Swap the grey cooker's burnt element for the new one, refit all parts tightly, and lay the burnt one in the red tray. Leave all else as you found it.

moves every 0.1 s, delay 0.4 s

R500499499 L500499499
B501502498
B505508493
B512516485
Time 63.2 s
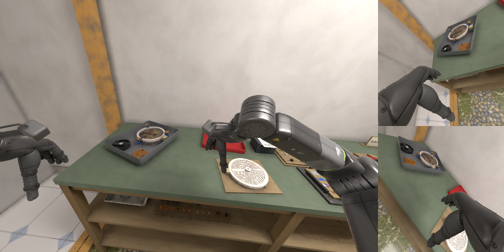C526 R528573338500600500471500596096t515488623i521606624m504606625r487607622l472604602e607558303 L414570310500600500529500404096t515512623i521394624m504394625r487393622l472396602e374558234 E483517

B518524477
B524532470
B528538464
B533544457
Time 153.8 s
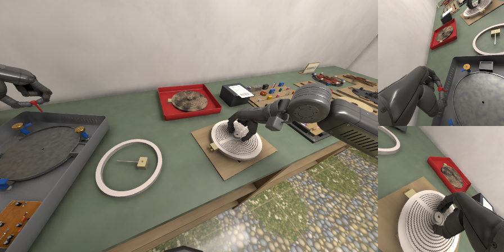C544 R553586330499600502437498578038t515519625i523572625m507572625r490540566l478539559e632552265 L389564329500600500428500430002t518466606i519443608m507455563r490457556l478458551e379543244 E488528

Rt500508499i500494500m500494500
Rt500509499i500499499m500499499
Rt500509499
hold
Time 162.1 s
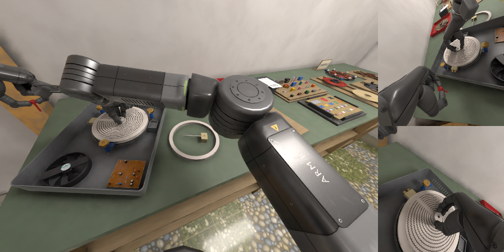C545 R443580337500600503481497598019t514529624i523564625m506562625r490543556l478542551e528536299 L390564329500600500428500430002t518466606i518442608m507455563r490457556l478458551e380543243 E488528

hold
R502500499
R502501499
R501503499
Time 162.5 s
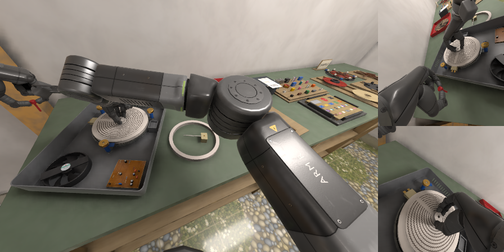C545 R443580337501600503483498598019t514529624i523564625m506562625r490543556l478542551e527536299 L390564329500600500428500430002t518466606i518442608m507455563r490457556l478458551e380543243 E488528

R501502499
R501501499 Lt499496499i501505497
hold
hold
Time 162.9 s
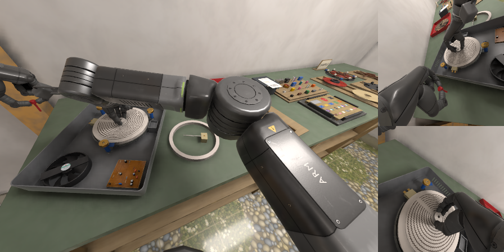C545 R443581337501600503483498598019t514529624i523564625m506562625r490543556l478542551e527536299 L390564329500600500428500430002t518466606i518442608m507455563r490457556l478458551e380543243 E488528

R501499499t501509498i500496499m500496499
Rt500499500i500499500m500499500
Ri500501500m500501500
Rt500499500i500502500m500502500
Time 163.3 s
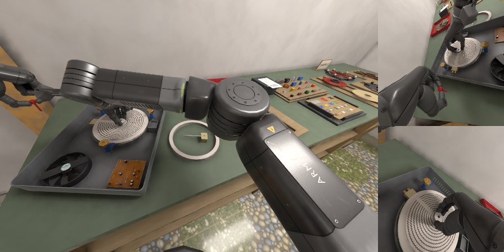C545 R443582337501600503483498598019t514529624i523564625m506562625r490543556l478542551e527537299 L390564329500600500428500430002t517466607i518443607m507455563r490457556l478458551e380543243 E488528

Rt500498500i500502500
Rt500497500i500503500m500503500
Rt500491500i500508500m500509500r500500503l501498502
Rt501489500i500508500m500510500r500499504l500499502
Rt501489500r500498507l501498506
Rt501492500l500500504
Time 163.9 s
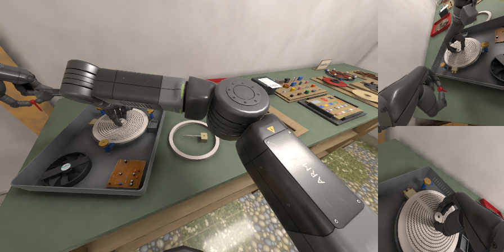C545 R443582337501600503483498598024t514527624i524566625m506565625r490543556l478542551e527537299 L390564329500600500428500430002t517466607i518443607m507455563r490457556l478458551e380543243 E488528

Ri500501500r500501503l500499502
Rr500500502l500500502
R502491499t500499500r500500502 L511499500t502495497i501504498
R502476498t500501500 L528500503502500499500
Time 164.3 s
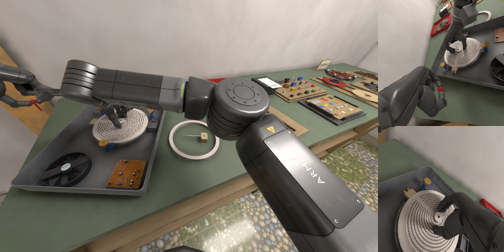C545 R443582337501600503483498598042t515518624i524574625m506574625r490541560l478540554e527537299 L390564329500600500428500430002t517466607i518443607m507455563r490457556l478458551e380543243 E488528

R511466497500497501500t500503500r500500501l501500501 L547501506503500499500
R528467494500492500500t500504500r500499501l501500501 L559502508503500499500
R545475493499487500500 L565502509503500498500e505502509
R556484492499483500500l500499501 L567503509503500498500
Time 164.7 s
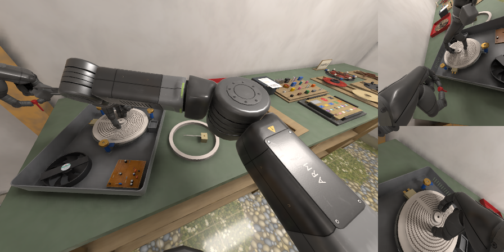C545 R443580337501600502482498598047t515514624i524575625m506575625r490541565l478540558e527536299 L392564329500600500428500430002t517466606i519443607m507455563r490457556l478458551e380543243 E488528

R561490490499481500500t500501500e573501511 L566503508504500498500
R562492489499480500500 L564503508504500498500
R561491488499480499500 L553506506503500498500
R561493489498480499500 L538514504502500498500
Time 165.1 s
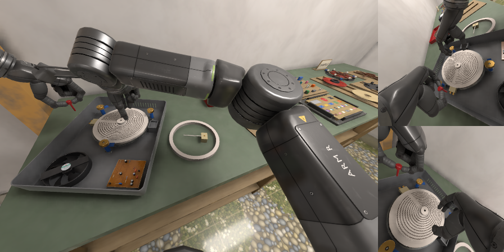C545 R455569335500600502470498595043t515517624i524575625m506575625r490540566l479540559e539531302 L415565333502600504428505430002t518466606i519443608m507455563r490457556l478458551e380545245 E488528

R556493491498482499500 L522520503
R548494492499485500500e551509488 L509524501
R534495493499489500500 L503519499
R516497496 L500510499
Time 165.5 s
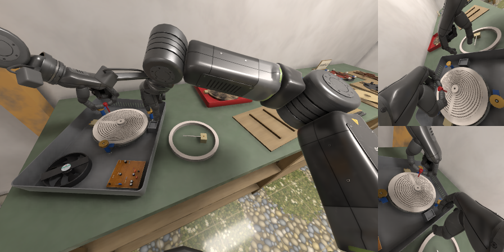C544 R479566331500600502445498584043t515518624i524575625m506575625r490540566l478539559e567533305 L438568337504600508429509431002t518466606i519443608m507455563r490457556l478458551e384545251 E488528

hold
hold
L500499499
hold
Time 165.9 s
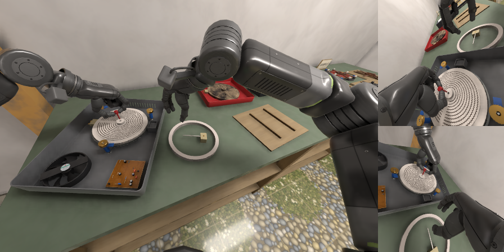C545 R496564328500600501431499572043t515518624i524575625m506575625r490540566l478539559e588536301 L442576337505599509429510431002t518466606i519443608m507455563r490457556l478458551e384549252 E488528

R501499499
L500499499499500502500t500496499
L500501500497500504500
L501502501497500504500
L501503500498500503500
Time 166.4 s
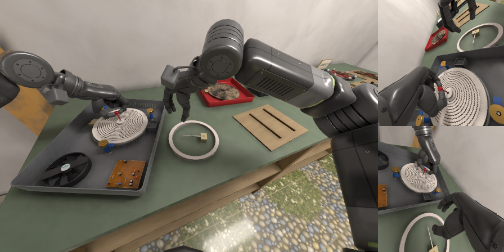C545 R496564328500600500431500572043t515518624i524575625m506575625r490540566l478539559e589536301 L442577337505599509429510431002t518466606i519443608m507455563r490457556l478458551e384550252 E488528

L500503499
L500504499
L500503499
hold
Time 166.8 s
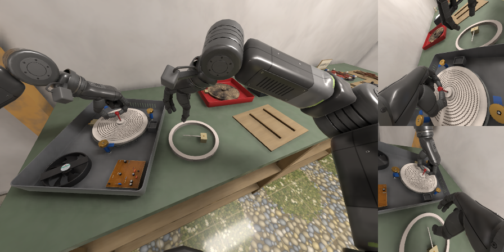C545 R496564328500600500431500572043t515518624i524575625m506575625r490540566l478539559e589536301 L442578338501600506428505430002t518466606i519443607m507455563r490457556l478458551e385549254 E488528

hold
hold
L501500499498500501500t501492496i501507496m500500501r500500501l501500501
L501501500497500502500t502487493i502511493
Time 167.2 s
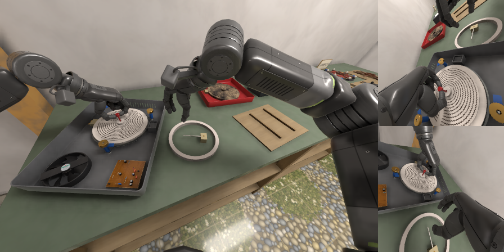C545 R496564328500600500431500572043t515518624i524575625m506575625r490540566l478539559e589536301 L442580338500600505428504430002t518466606i519443607m507455563r490457556l478458551e386549254 E488528

L501501500t502486493i502512493l500500501
L501500499499500501500m500500499r499500499
L500503499i502513493e500498500
L500506499l500500499
L500508499
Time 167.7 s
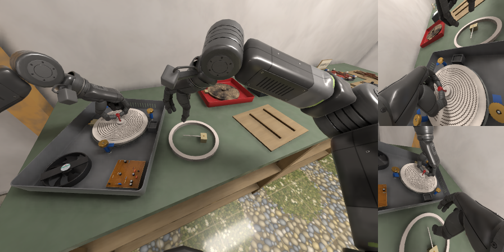C545 R496564328500600500431500572043t515518624i524575625m506575625r490540566l478539559e589536301 L442580338499600503428501430001t518465606i519443607m507455564r490457557l479458551e386549255 E488528

L501509499
L500508499
hold
hold
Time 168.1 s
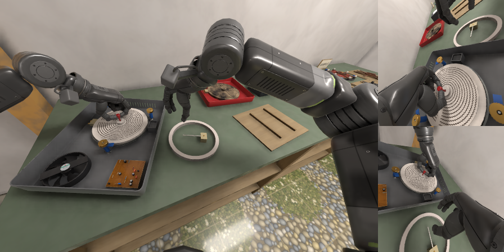C545 R496564328500600500431500572043t515518624i524575625m506575625r490540566l478539559e589536301 L442581338498600503428501430000t517464606i518443607m507455563r489457556l478458551e386548255 E488528

hold
Lt501494497i501507497
Lt500501500i500501500
Li500499500
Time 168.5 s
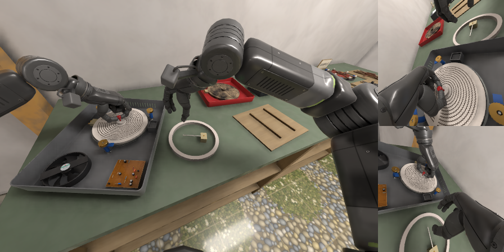C545 R496564328500600500431500572043t515518624i524575625m506575625r490540566l478539559e589536301 L442583338498600502428501430000t517464605i519443607m507455563r489457556l478458551e386549255 E488528

Lt500501500i500499500
Lt500502501i500498500
Lt500504502i499498500
Lt500503501
Lt500501500i499498500m500500501
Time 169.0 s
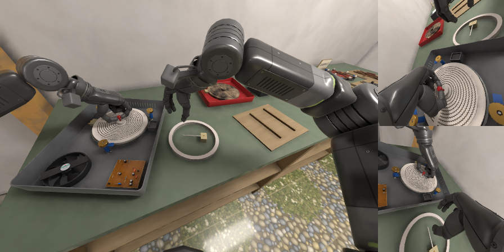C545 R496564328500600500431500572043t515518624i524575625m506575625r490540566l478539559e589536301 L442583338498600502428501430002t517466605i518441607m507455563r489457556l478458551e386549255 E488528

L501495499i500498500m500501505r500500503l500501501
L501488499m500500506r500501504l501502505
L501483499499500499500m500500506r500502507l501502504
L500483499498500499500m500500506r500501504l501501506
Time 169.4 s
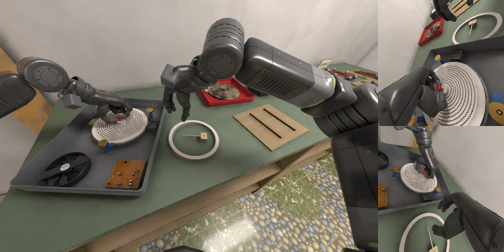C545 R496564328500600500431500572043t515518624i524575625m506575625r490540566l478539559e589536300 L442584337498600502428500430007t517469606i518439607m507455563r489457556l478458551e386549255 E488528

L500488499498500499500m500501505r500500503
Lr500500502l501500504
L501497499r500500502l500500502
hold
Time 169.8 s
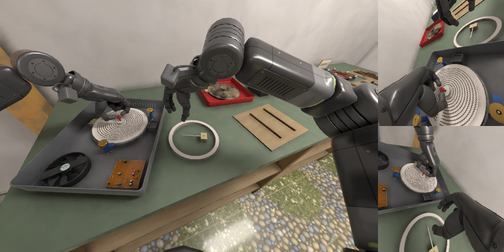C545 R496564328500600500431500572043t515518624i524575625m506575625r490540566l478539559e589536300 L442579337499600501428500430007t517469606i518437607m507456570r490459562l478460555e387548255 E488528

Lr500501501
Lt501497500i500502500m500500501r500501501
L501500500t500495500i500504500
L501501501t500496500i500504500
Lt500497500i500504500
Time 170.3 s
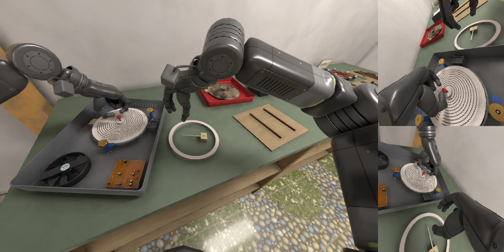C545 R496564328500600500431500572043t515518624i524575625m506575625r490540566l478539559e589536300 L442577337500600500428500430007t517469606i518437607m507457574r490459565l478461559e387547256 E488528

Li500504500
Li500505500
L501500499t500499500i500505500
L500503499t500498500i501505500
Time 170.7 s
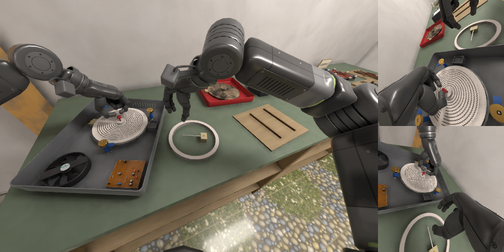C545 R496564328500600500431500572043t515518624i524575625m506575625r490540566l478539559e589536300 L442578338500600500428500430001t517464606i518441607m507457574r490459565l478461559e387547256 E488528

L500506499t500497500
L500508499t500496500
L500509498t500496500
L499512498
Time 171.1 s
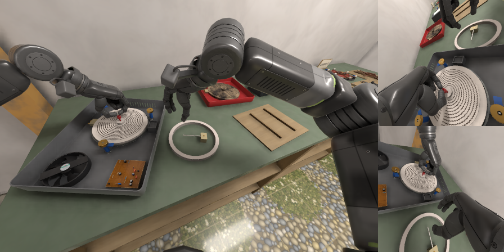C545 R496564328500600500431500572043t515518624i524575625m506575625r490540566l478539559e589536300 L442578338500600500428500430000t517463606i519446608m507457574r490459565l478461559e388547256 E488528

L499515498t501498499i500504499
L499518498t502488493i502513492m500500497r500500498l501500498
L499519498t504479485i505520484r500500497
L500513499t505476482i505521482m500500497l501499497
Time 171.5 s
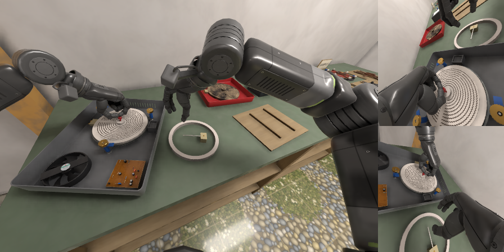C545 R496564328500600500431500572043t515518624i524575625m506575625r490540566l478539559e589536301 L442580338500600501428501430000t517459605i520448607m507457574r490459565l478461559e387549256 E488528

L500508498i505521483m500500497r500500497
L500500498m500500497r500500497l501500498
L500489498m500500497l500500498e502492502
L500479499t505476482i505522482m500500497r500499497l500500498e502488501
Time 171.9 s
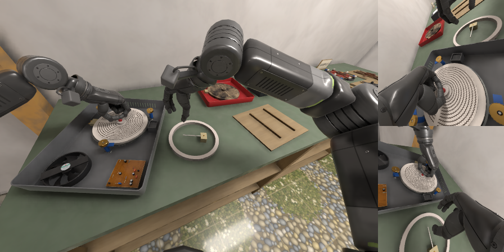C545 R496564329500600500431500572043t515518624i524575625m506575625r490540566l478539559e589537301 L442583338500600501428501430000t517459605i520450606m507457572r490459563l479460558e387550256 E488528

L500472498t505475481i505522481m500500497l500500498
L501481497t505475480m500500497r500499497l500499498
Lt505477483i505520483m500500497l500499498
Lt504479485i504519485m500499498r500499498
